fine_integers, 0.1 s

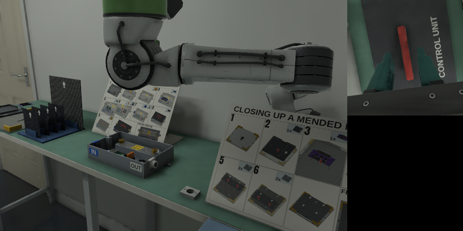R 884 -68 71, 22 -37 -90, -86 -51 0, 39. Base. Camera 128 -587 452, 44 85 -29, 89 -45 1
88366,-6807,7141,24895,-14158,5668,3941,0,0,0

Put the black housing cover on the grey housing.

88581,-7201,4735,24934,-14116,5622,3941,14,-3,2
